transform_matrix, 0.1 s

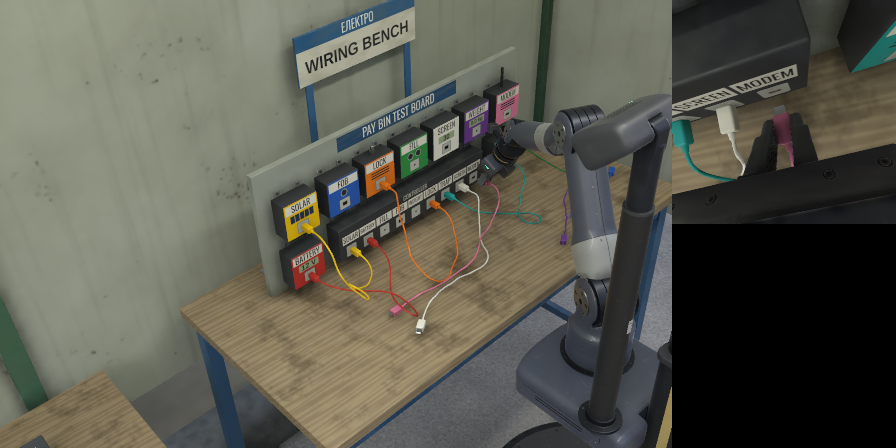R 608 -213 65, 50 0 -86, 2 -100 1, 17. Base. Camera -602 1150 1242, 67 -46 -58, -62 -78 -8
matrix: 0.863 0.017 0.505 0.608 0.020 -1.000 -0.001 -0.213 0.505 0.011 -0.863 0.065; gripper: 0.017
base: 0.000 0.000 0.000

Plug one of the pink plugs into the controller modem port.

matrix: 0.841 0.016 0.541 0.614 0.015 -1.000 0.006 -0.212 0.541 0.003 -0.841 0.064; gripper: 0.000
